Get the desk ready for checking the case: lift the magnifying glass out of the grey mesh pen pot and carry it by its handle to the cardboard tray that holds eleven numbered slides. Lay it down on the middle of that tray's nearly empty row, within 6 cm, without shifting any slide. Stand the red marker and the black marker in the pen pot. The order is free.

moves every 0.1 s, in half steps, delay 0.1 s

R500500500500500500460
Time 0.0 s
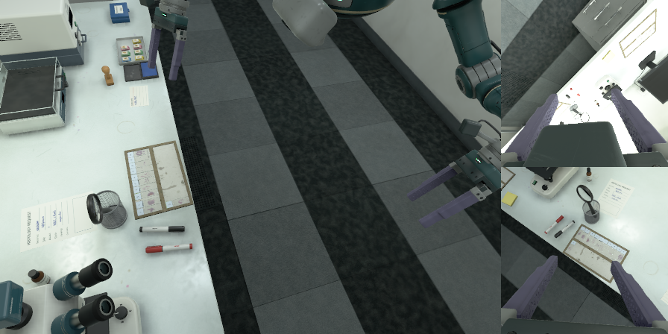C553 R447636418478586454425515564080e470588500 L590634327441577476480457412080e630602395

R495500495500498502460
R487500483499498504460
R473498464498494508460
R457496442497490514460
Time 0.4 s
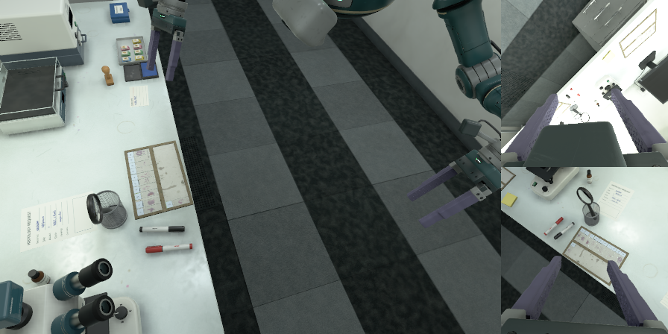C553 R446636416477586454424514563064e469588499 L590634327441577476480457412080e630602395

R442496421494486517461e445490440
R433496407494484521500e447494430
R428494402493482523500e458504424
R428492404493482523500e475518422
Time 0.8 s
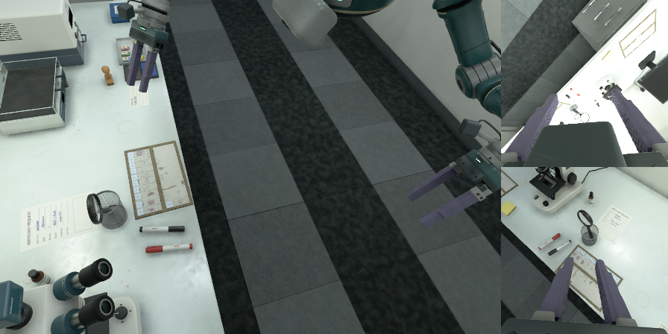C553 R433635399471581449417505555028e458586487 L590634327441577476480457412080e630602395

R430492404492482521500e488528420
R432494401492482521500e491522414
R436494401493482523500e486504416
R441492409494484521500e485488422
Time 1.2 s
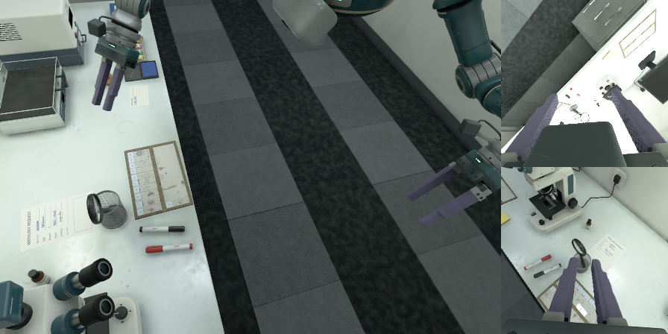C553 R419634380467574442410495544021e454590470 L590634327441577476480457412080e630602395

R453492429494486517500e486484436
R469494451496490511500e493486456
R483498472e495490474
R495500487499498504500
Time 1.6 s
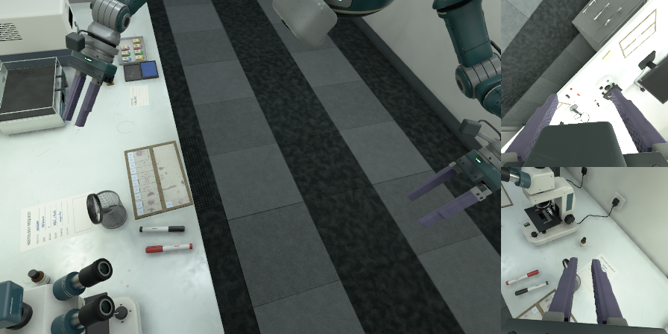C553 R410633366464569437408486537021e451587456 L590634327441577476480457412080e630602395

R498500498500500502500
hold
hold
hold
R500504500 L500504500
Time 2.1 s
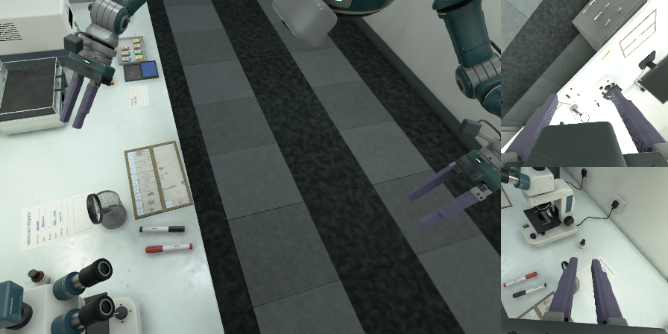C553 R409632366464568437408485537021e451587456 L590634327441577476480457412080e630602395

R500512500e500512500 L500512500e500510500
R502522500e500522500 L500522500e500522500
R502530500e500532500 L500530500e500532500
R500536500e500538500 L500536500e500538500
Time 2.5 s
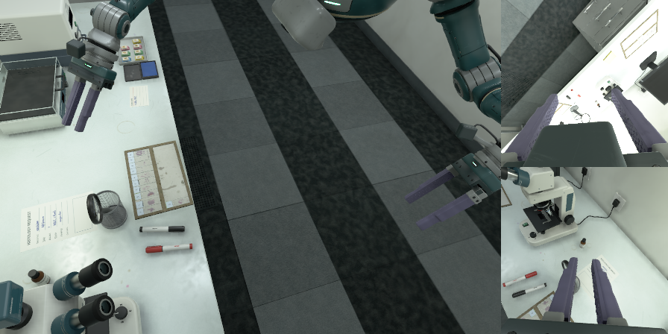C553 R410636366464568437408485537021e451589456 L590638327441577476480457412080e630604395

R500546500e500544498 L500544500e500544500
R500552500e500546498 L500552500e500546502
R500552500e502546498 L500554500e498546502
R500546500e500544498 L500546500e498544502
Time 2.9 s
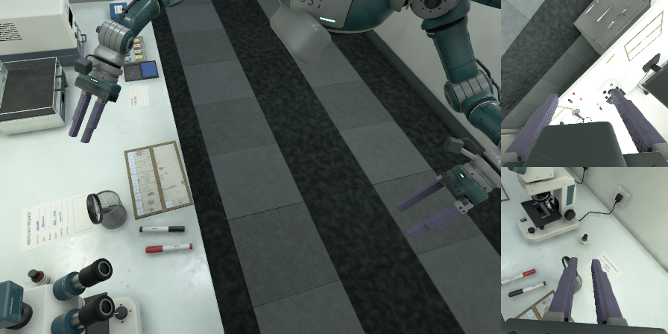C553 R409646366464568437408485537021e451598456 L590647327441577476480457412080e630613395

R500542500e500542500 L500542500e500542500
R500542500e500542500 L500542500e502542500
R500544500e500544500 L500544500e500542500
R500542500e500542500 L500540500e500542500
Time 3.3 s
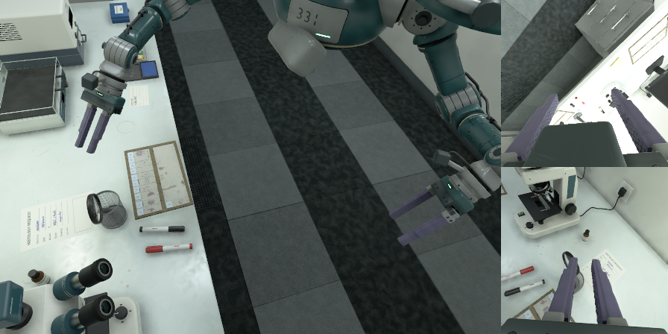C553 R409655366464568437408485537021e451607456 L590657327441577476480457412080e629622396

R500542500e500542500 L500542500e500542500
R500540500e500542500 L500542500e500542500
R500540500e500542500 L500542500e500542500
R500542500e500542500 L500542500e500542500
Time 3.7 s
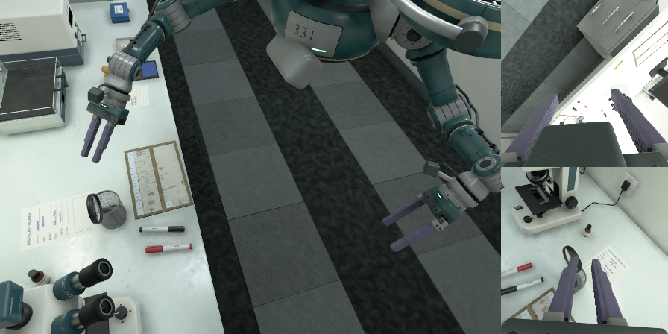C553 R410665366464568437408485537021e451618455 L590667327441577476480457412080e629633395

R500542500e500542500 L500542500e500542500
R500542500e500542500 L500540500e500542500
R500540500e500540500 L500540500e500542500
R500540500e500540500 L500540500e500542500
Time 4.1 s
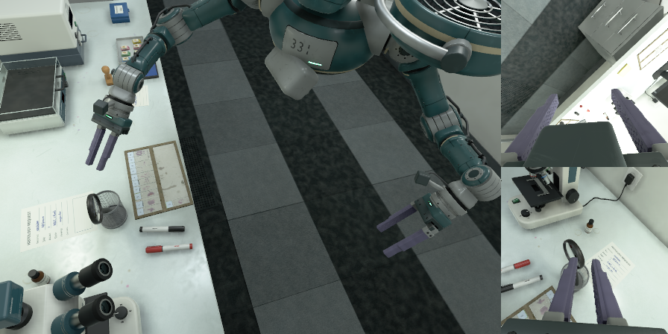C553 R410674366464568437408485537021e451627455 L590675327441577476480457412080e629641395

R500542500e500540500 L500542500e500542500
R500542500e500542500 L500542500e502542500
R500542500e500544500 L500542500e502542500
R500542500e500544500 L500542500e500542500
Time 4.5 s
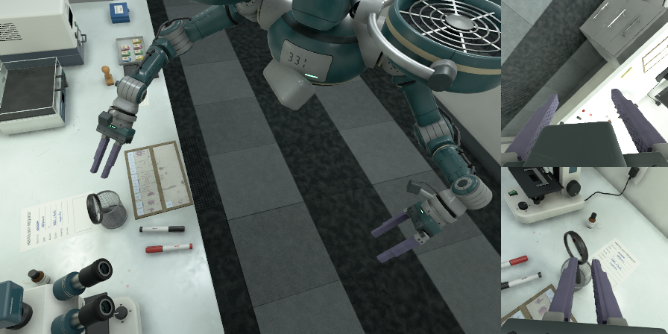C553 R409681366464568436408485537021e451633455 L590683327441577476480457412080e629648395

R500542500e500542500 L500542500e500542500
R500542500e500542500 L500542500e500542500
R500542500e500542500 L500542500e500544500
R500542500e500542500 L500542500e500544500
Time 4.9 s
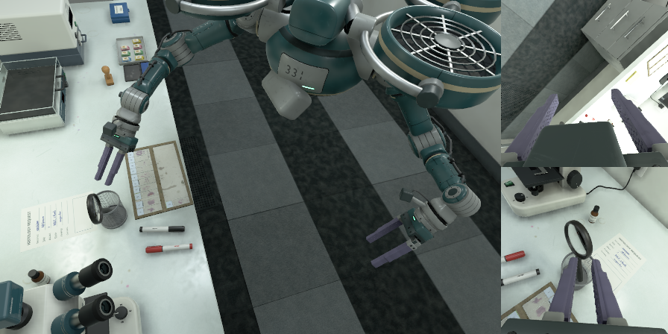C553 R410691366464568437408485537021e451644455 L590693327441577476480457412080e629659395

R500542500e500542500 L500542500e500544500
R500544500e500544500 L500544500e500544500
R500544500e500544500 L500544500e500544500
R500540500e500542500 L500540500e502542498
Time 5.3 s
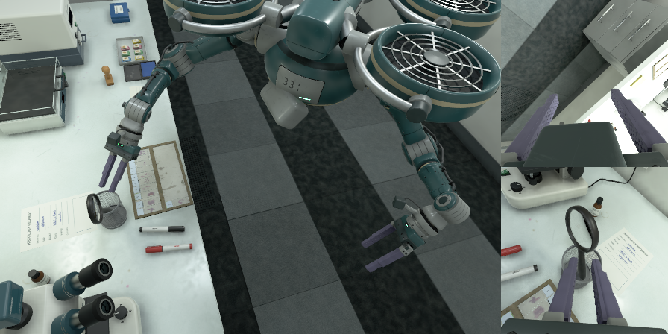C553 R409699366464568437408485537021e451651455 L590701327441577476480457412080e629666395

R500530500e498538502 L500530500e502540498
R500520500e498528502 L500520500e502528498
R500512500e500516500 L500512500e500516498
hold
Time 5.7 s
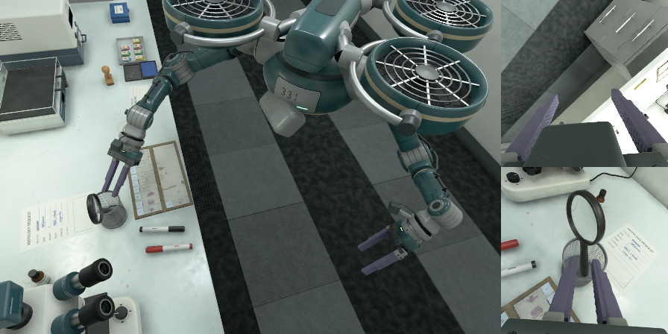C553 R409705366464568437408485537021e451659456 L590707327441577476480457412080e630674395

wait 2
L500502500
hold
R498502500
R496506497
R495508493
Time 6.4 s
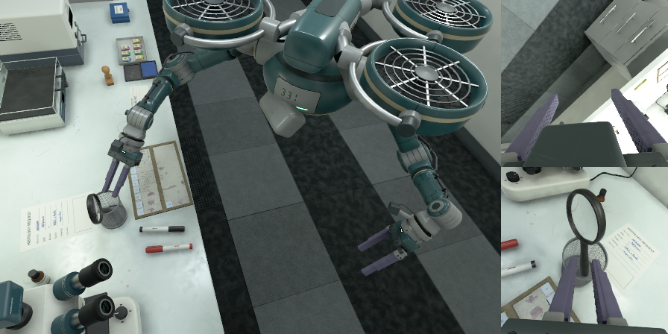C553 R409705366464568437408485537021e451660456 L590707327441577476480457412080e630674395

R495514487e499496484
R491520482e499494475
R490520480e501492474
R491518482e501490474
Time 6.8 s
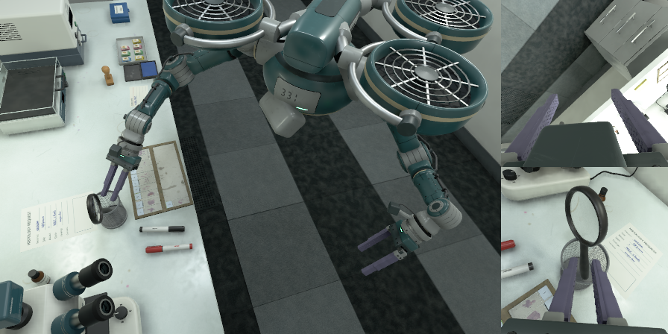C553 R408708363464568437408485537021e451659451 L590707327441577476480457412080e630674395

R491516486e499488475
R493516486e498486477
R495516487e499484475
R493516486e500482471
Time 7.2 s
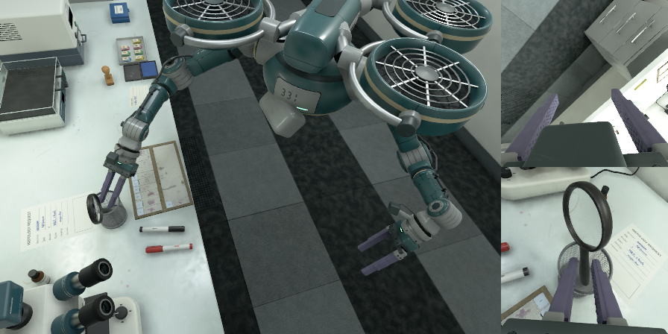C553 R406712360464568436408485537021e451656446 L590707327441577476480457412080e630674395

R497518485500498498500e500478467
R495518487e501474464
R498522491e504472462
R495512493e505470464
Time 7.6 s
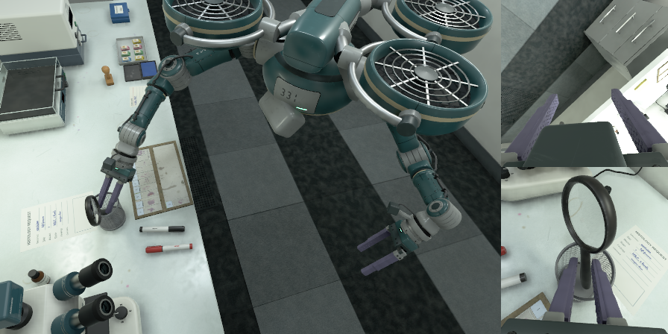C553 R405715357465569436408486536021e451651438 L590707327441577476480457412080e630675395

R492504500500502502500e500478478
R491500502
hold
R500502500502500500480
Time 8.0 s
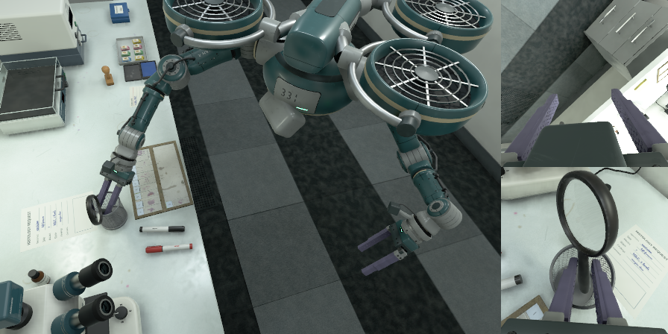C553 R404715356464568436408486537020e451648436 L590707327441577476480457412080e630674395

hold
hold
hold
hold
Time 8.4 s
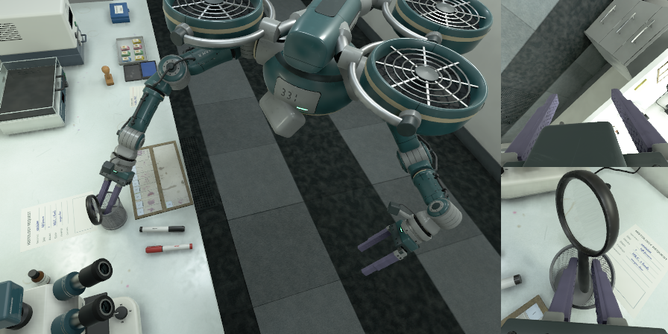C553 R404715356464568437408485537018e452648435 L590707327441577476480457412080e630674395

hold
hold
hold
R502490500
R502476498
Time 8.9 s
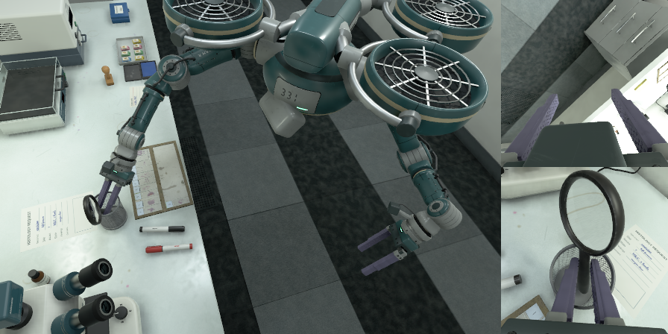C553 R404715356464568436408485537017e452648435 L590707327441577476480457412080e630674395

R503450495
R505430493
R508416491
R508412491
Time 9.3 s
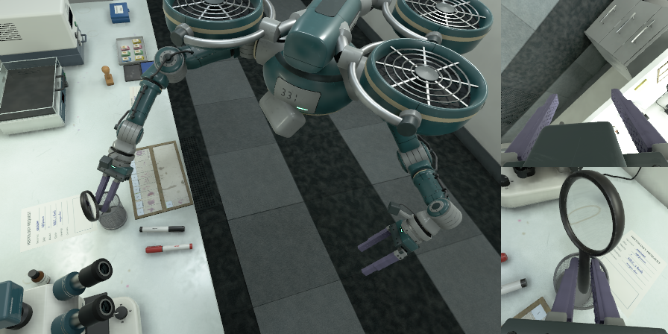C553 R405706355464568437408485537017e449642438 L590707327441577476480457412080e630674395

R508414491498500498500
R511422496497502495500
R515444507492510490500
R521468518487518483500
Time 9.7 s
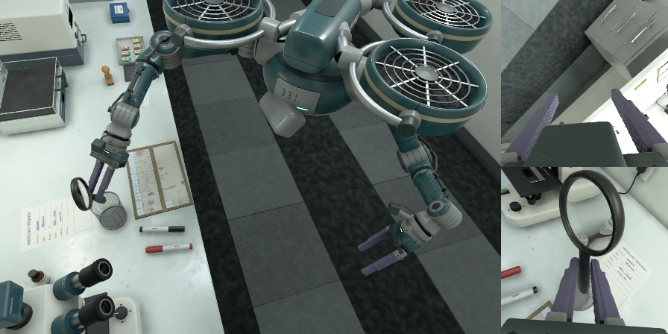C553 R407687354464568436408488538017e446632444 L590707327441577476480457412080e630674395

R529492530483526474500
R535506540478532467500
R538514544475536462500
R540514547473538460500
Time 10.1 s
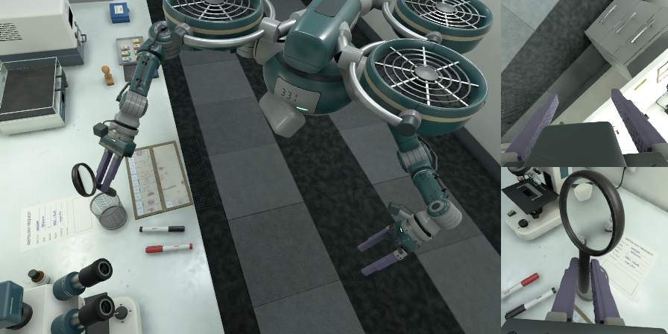C553 R413686361464566434418511556017e444633455 L590707327441577476480457412080e630674395

R540514547474540458500
R540514547474540458500
R538516544473540460500
R538514546473540460500
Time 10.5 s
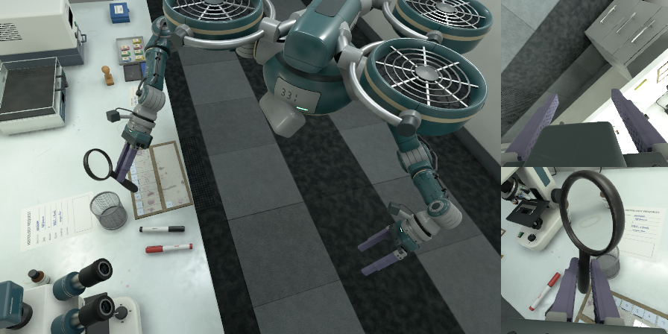C553 R421689371464564432444543570017e444636466 L590707327441577476480457412080e630674395

R538512546473538460500
R536512546474538458500
R534510546474540458500
R532510545473540460500
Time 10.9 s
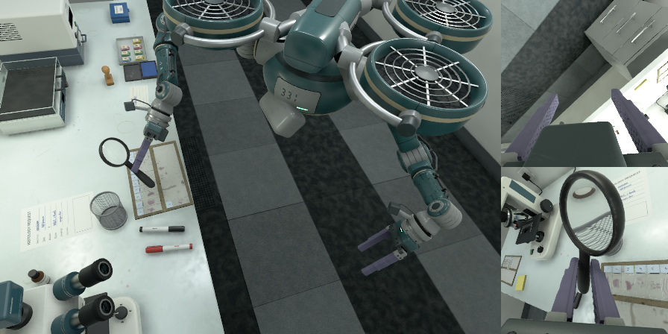C553 R428691379463561430475566571017e446636473 L590707327441577476480457412080e630674395

R532508545473540460500
R531506547473540460500
R531506549474540458500
R529508549474540458500
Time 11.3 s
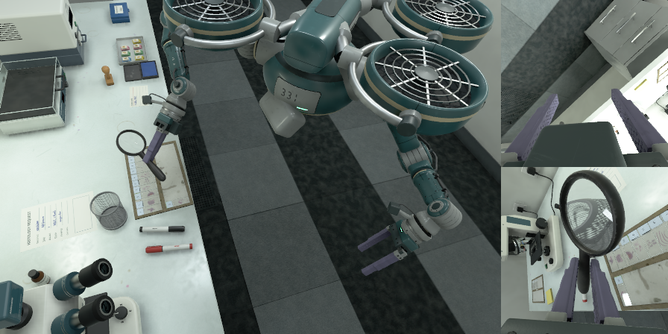C553 R435692389460558430515580558017e448635481 L590707327441577476480457412080e630674395

R529512549473540460500
R527520546475538462500
R524536542477534465500
R519550536480528469500
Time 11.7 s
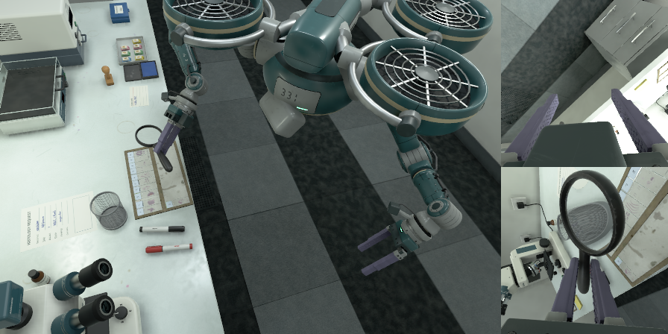C553 R442696400456557431554579530017e450633486 L590707327441577476480457412080e630674395

R513558525488520479500
R507560514494512489500
R503562507497506493500
R502562502
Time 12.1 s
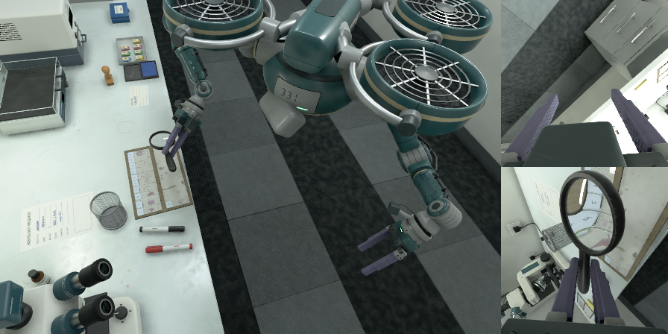C553 R444706404455557431567573516017e449637482 L590707327441577476480457412080e630674395

R500558500e493530464
R500552500e495528462
R500538500
R500526502
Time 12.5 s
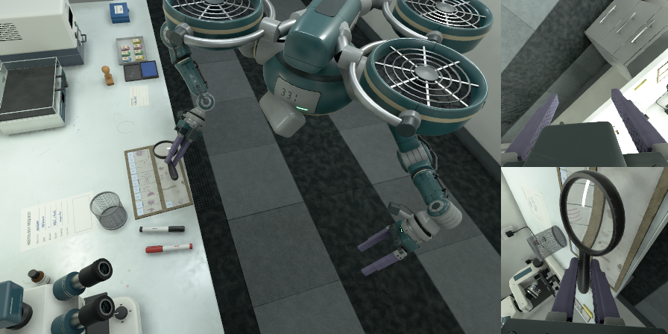C553 R444718404455557431568572515017e447644475 L590707327441577476480457412080e630674395

R500512502
R500504500
hold
hold
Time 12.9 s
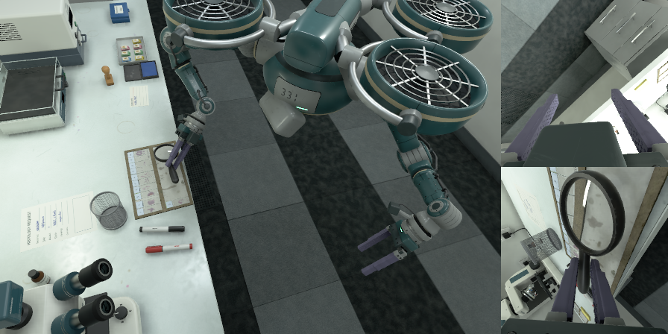C553 R444722405455557431568572515017e447646473 L590707327441577476480457412080e630674395

hold
R500506500
R498514502502502502500
R498522502
R500526500502500502500
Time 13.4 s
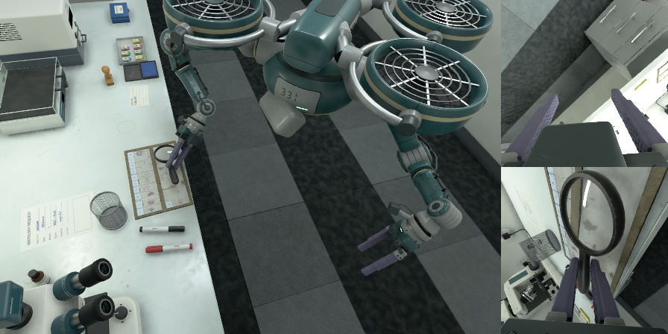C553 R444725405454557432567572515017e447648472 L590707327441577476480457412080e630674395

R500520500
R500512500500500500510
R500506502500500500504
R500502500
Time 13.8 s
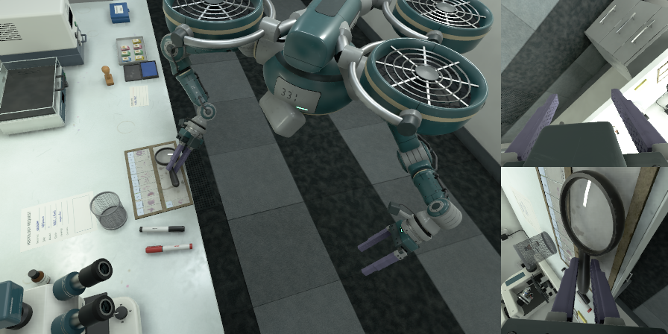C553 R444728405454557432567573515017e448650470 L590707327441577476480457412080e630674395

hold
hold
hold
hold
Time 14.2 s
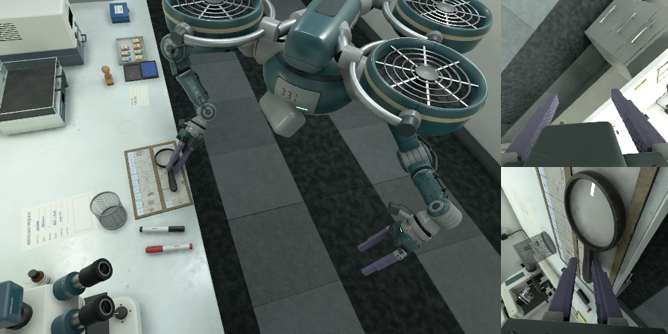C553 R444728405454557432567573516021e448650470 L590707327441577476480457412080e630674395

R498500500503500495500
R498502500504500489500
R498502500508500481500
R500504502511500476500
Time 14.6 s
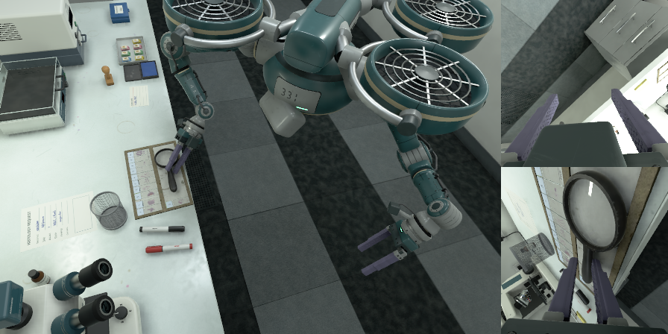C553 R444728405457561433571569517021e447648471 L590707327441577476480457412080e630674395

R500502500509500477500
R500500500506500483500
R500500500504500491500
hold
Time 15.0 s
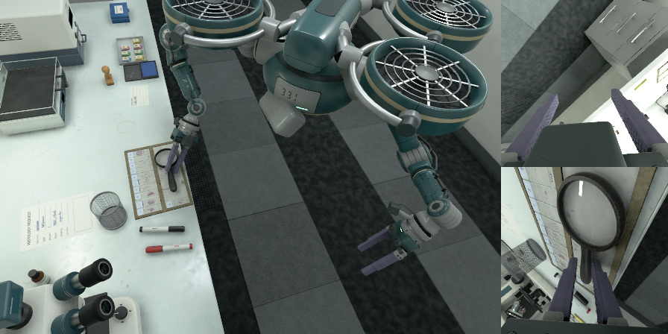C553 R444728405466570437580557521021e447644474 L590707327441577476480457412080e630674395

hold
hold
R506490501
R512478502
R520462502502498502500
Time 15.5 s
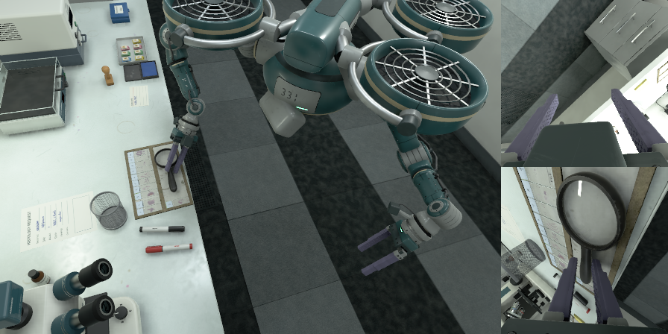C553 R444728405467571437580556521021e447643474 L590707327441577476480457412080e630674395

R523452498503496505500
R522458484510490510500
R517472469521484516500
R514484450530474524500
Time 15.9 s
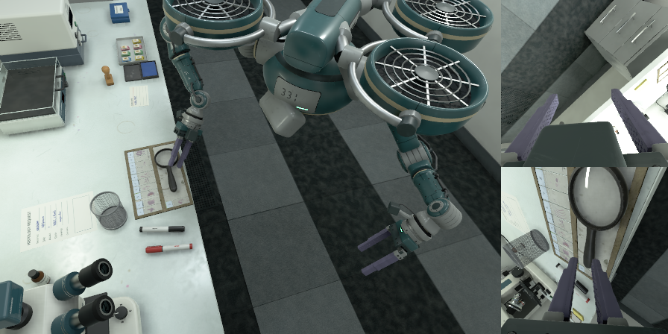C553 R448719403466572440576559528021e447640475 L590707327441577476480457412080e630674395

R511490437537468530530
R510494431540466535500e491508392
R510494429540466535500e499500382
R510496431540466535500
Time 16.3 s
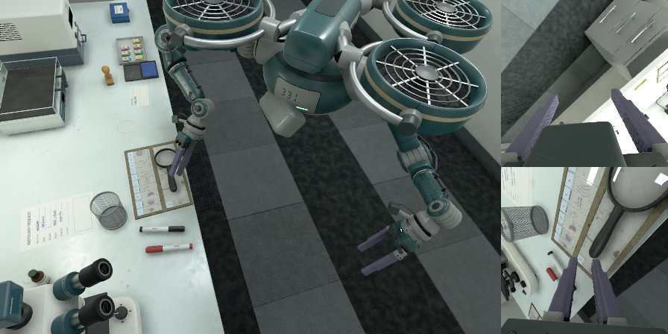C553 R451717392463578450557562554021e445642461 L590707327441577476480457412080e630674395

R511498433540466535500
R513498433540466535500
R511498433540466535500
R511498435540464535500
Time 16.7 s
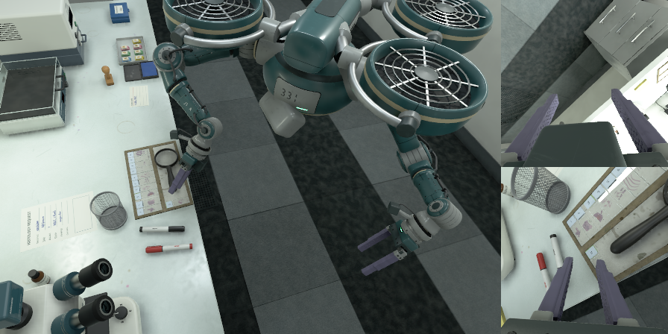C553 R453716376452580464522550584043e452641432 L590707327441577476480457412080e630674395

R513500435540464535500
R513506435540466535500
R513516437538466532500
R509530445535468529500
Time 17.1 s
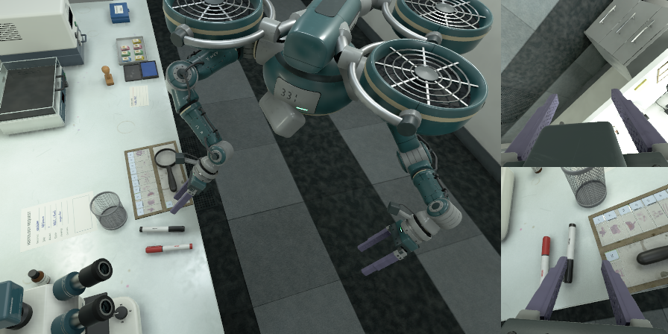C553 R455716364442577473493528596051e462642418 L590707327441577476480457412080e630674395

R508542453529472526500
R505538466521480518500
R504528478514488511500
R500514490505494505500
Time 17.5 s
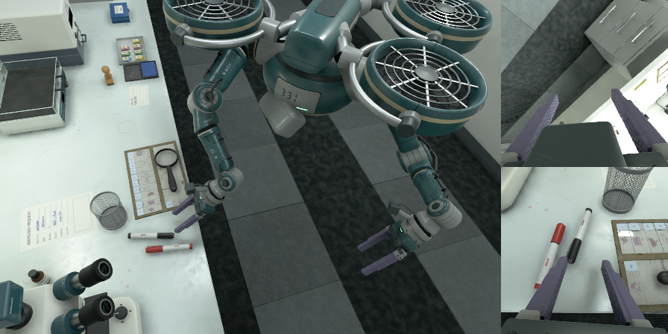C553 R457723355433571478472503596051e477649409 L590707327441577476480457412080e630674395

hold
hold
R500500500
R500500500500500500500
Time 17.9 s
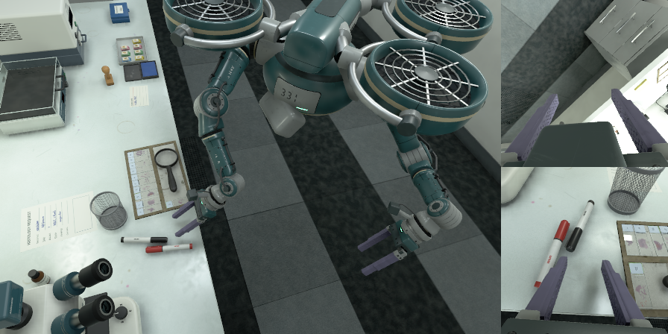C553 R457725353432570478470500595051e480651408 L590707327441577476480457412080e630674395

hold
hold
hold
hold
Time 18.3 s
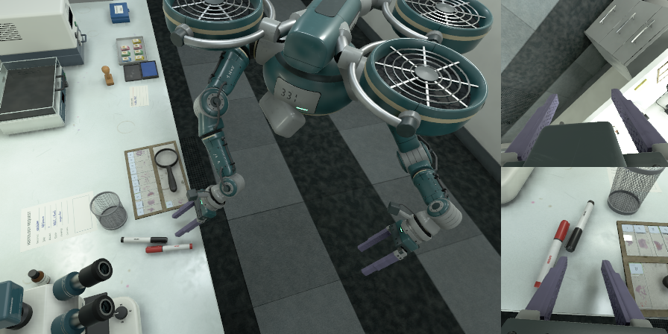C553 R457725353432570478470500595051e480651408 L590707327441577476480457412080e630674395

hold
R505490493500498502500
R509478485499498506500
R518456469496494511500
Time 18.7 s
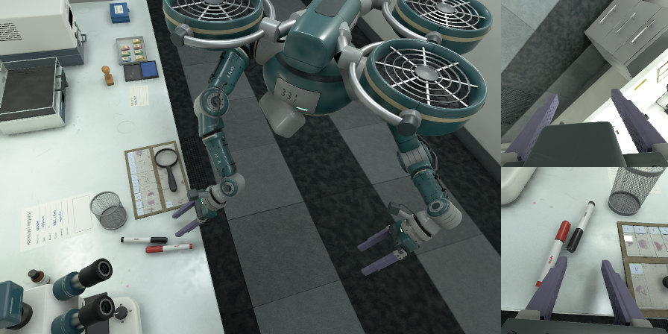C553 R458723352431568477469500595051e481650408 L590707327441577476480457412080e630674395

R525438456493492517500
R528430451492490519500
R528432453494492519500
R522446464495494515500
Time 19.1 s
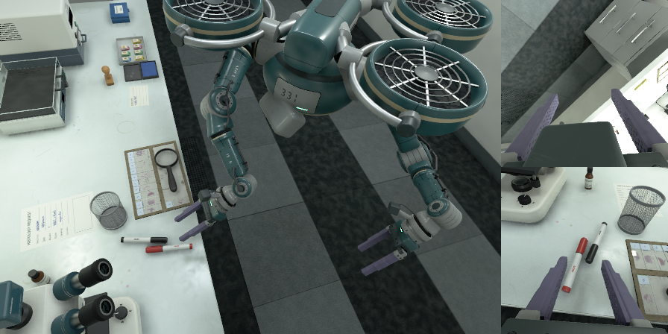C553 R462711344425559470463500593051e486648405 L590707327441577476480457412080e630674395

R515466476496496509500
R504484489
hold
hold
